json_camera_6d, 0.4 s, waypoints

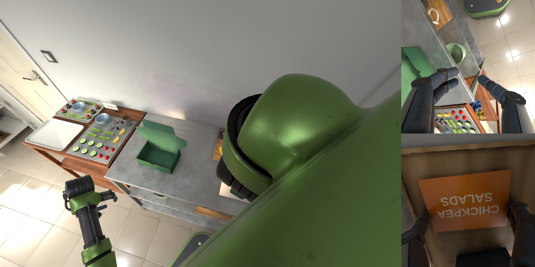R 467 109 1126, 3 63 78, -22 77 -61, 126, tips 0 -78 143, 12 76 145, -12 76 144. L -432 324 763, 18 38 91, -72 68 -14, 34, tips 0 26 145, 12 -25 147, -12 -25 147. Base. Head -50 52. Camera 1835, 0 -61 -79
{"right": {"position": [0.467, 0.109, 1.126], "rotation": [0.975, 0.153, -0.162, -0.221, 0.765, -0.605], "gripper": 0.126, "thumb": [0.000, -0.078, 0.143], "index": [0.012, 0.076, 0.145], "middle": [-0.012, 0.076, 0.144]}, "left": {"position": [-0.432, 0.324, 0.763], "rotation": [0.667, 0.628, -0.401, -0.722, 0.678, -0.140], "gripper": 0.034, "thumb": [0.000, 0.026, 0.145], "index": [0.012, -0.025, 0.147], "middle": [-0.012, -0.025, 0.147]}, "base": [0.000, 0.000, 0.000], "head": [-0.872, 0.908]}

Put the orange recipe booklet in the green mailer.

{"right": {"position": [0.466, 0.105, 1.121], "rotation": [0.975, 0.153, -0.161, -0.220, 0.761, -0.610], "gripper": 0.119, "thumb": [0.000, -0.034, 0.151], "index": [0.012, 0.041, 0.152], "middle": [-0.012, 0.041, 0.152]}, "left": {"position": [-0.431, 0.323, 0.764], "rotation": [0.667, 0.628, -0.401, -0.722, 0.678, -0.140], "gripper": 0.034, "thumb": [0.000, 0.026, 0.145], "index": [0.012, -0.025, 0.146], "middle": [-0.012, -0.025, 0.146]}, "base": [0.000, 0.000, 0.000], "head": [-0.871, 0.908]}
